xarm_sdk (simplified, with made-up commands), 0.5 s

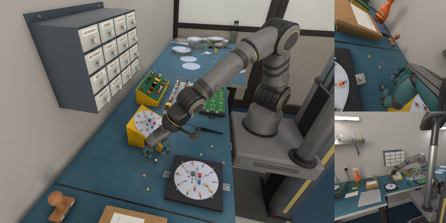R 444 322 28, 0 -1 -100, 88 47 0, 14, tips 14 21 91, 14 58 92, 5 36 62. Base. Camera 325 704 488, 18 -80 -58, -97 -22 1
arm.set_servo_cartesian([443.6, 321.7, 28.4, -179.9, 0.3, 118.0])
arm.set_gripper_position(145)
arm.move_thumb(14.1, 20.9, 90.5)
arm.move_index(14.2, 58.1, 91.9)
arm.move_middle(5.5, 36.3, 62.0)
base.move(0.0, 0.0, 0.0)

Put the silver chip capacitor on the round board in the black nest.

arm.set_servo_cartesian([443.8, 321.7, 24.8, -180.1, -0.1, 139.5])
arm.set_gripper_position(147)
arm.move_index(13.5, 58.8, 91.0)
arm.move_middle(5.5, 36.3, 61.4)
